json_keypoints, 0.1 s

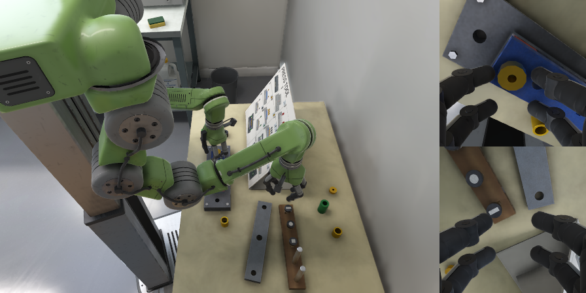R 408 -220 151, 0 0 -100, -69 73 0, 35, tips 18 -26 146, 18 25 146, -18 25 146, -18 -26 147. L 267 50 82, -8 -2 -100, 20 -98 0, 32, tips 18 24 146, 18 -24 146, -18 -23 146, -18 23 146. Base. Camera 113 -603 927, 17 62 -77, 94 -32 -5
{"right": {"points": [409.0, -220.0, 271.0, 427.3, -239.8, 150.9, 389.6, -200.1, 151.1], "thumb": [18.2, -25.5, 146.2], "index": [18.4, 25.2, 146.4], "middle": [-18.4, 25.0, 146.3], "ring": [-18.4, -25.5, 146.8]}, "left": {"points": [276.9, 51.7, 201.6, 272.3, 24.4, 82.0, 261.8, 75.3, 82.1], "thumb": [18.1, 23.9, 146.3], "index": [18.4, -24.1, 146.3], "middle": [-18.4, -22.6, 146.3], "ring": [-18.4, 23.1, 146.4]}, "base": [0.0, 0.0, 0.000]}

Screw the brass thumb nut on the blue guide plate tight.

{"right": {"points": [409.0, -219.9, 271.0, 427.2, -239.7, 150.9, 389.7, -200.2, 151.1], "thumb": [18.2, -25.6, 146.1], "index": [18.4, 25.3, 146.3], "middle": [-18.4, 25.1, 146.3], "ring": [-18.4, -25.0, 146.0]}, "left": {"points": [277.3, 47.4, 201.9, 287.4, 22.2, 82.2, 254.1, 62.1, 82.2], "thumb": [18.1, 24.5, 146.3], "index": [18.4, -24.6, 146.2], "middle": [-18.4, -23.6, 146.3], "ring": [-18.4, 23.3, 146.2]}, "base": [-0.1, 0.0, 0.000]}
